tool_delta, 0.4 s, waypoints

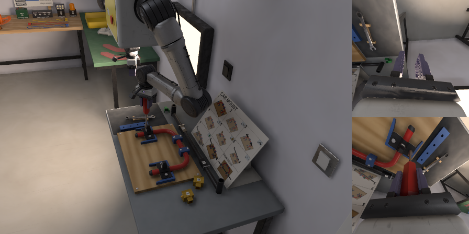R -105 793 1206, 0 100 0, -90 0 44, 29. L -218 786 1529, 0 100 -1, -9 1 100, 28. Base. Camera 993, 3 58 81, 100 -6 0

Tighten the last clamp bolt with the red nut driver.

R500499507500500516471 L500500500 B500500500
